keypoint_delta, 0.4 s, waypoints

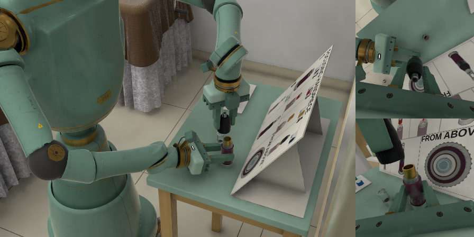R 117 877 910, 93 21 30, 31 0 -95, 34. L 108 778 924, -1 100 0, 93 1 36, 34. Base. Camera 922, -1 64 77, 100 2 0

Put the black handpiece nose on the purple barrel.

R500500500503501491497501509 L515512470493499497510500503 B500500500
